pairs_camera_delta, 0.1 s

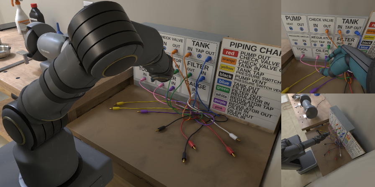R 63 -58 833, -38 34 86, 79 -36 49, 16, tips 12 19 104, 13 59 105, 5 36 62. Base. Camera 550, -1 -86 -51

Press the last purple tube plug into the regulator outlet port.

position x=-7 y=+25 z=+3 rotation rx=+1.2 ry=-18.2 rz=-10.5 grip=+1 thumb thumb_x=+0 thumb_y=-1 thumb_z=+0 index index_x=+0 index_y=+0 index_z=+1 middle middle_x=+0 middle_y=+0 middle_z=+0 | base forward=+0 left=+0 turn_left=+0.0
